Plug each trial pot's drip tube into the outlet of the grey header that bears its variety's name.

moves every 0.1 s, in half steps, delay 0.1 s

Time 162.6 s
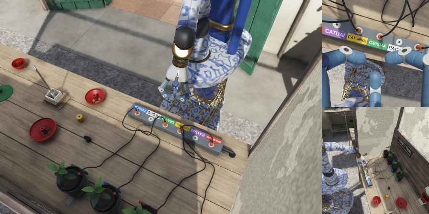C556 R506694393486594469424510564032t500476633i520512633m479512633e533601484

hold
hold
hold
hold
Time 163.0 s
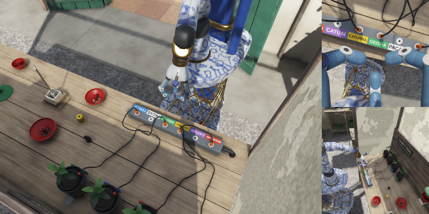C556 R506694393486594469424510565032t500476633i520512633m479512633e533601484

hold
hold
hold
hold
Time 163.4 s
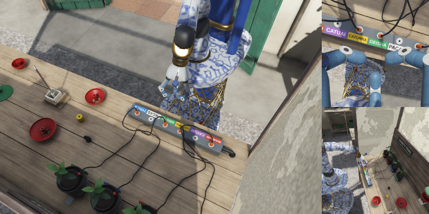C556 R506694393486594469424510565032t500476633i520512633m479512633e534601484

done
